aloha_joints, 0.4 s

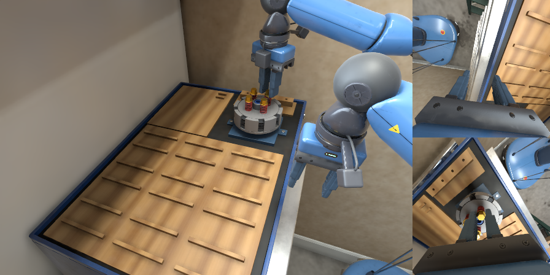R joints -19 38 72 0 -110 -56, 613 -33 121, 0 0 -100, -96 27 0, 22. L joints -4 -2 123 0 -113 -71, 426 189 82, 13 -1 -99, 96 25 13, 52. Torso joints 832. Base. Camera 384 557 476, 47 -61 -64, -82 -57 -6
[-0.074, -0.034, 2.140, 0.003, -1.970, -1.242, 0.55, -0.331, 0.662, 1.251, -0.003, -1.917, -0.969, 0.23, 0.832, 0.000, 0.000, 0.000]

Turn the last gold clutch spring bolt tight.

[-0.074, -0.034, 2.140, 0.003, -1.970, -1.242, 0.55, -0.331, 0.662, 1.253, -0.003, -1.916, -1.839, 0.23, 0.832, 0.000, 0.000, 0.000]
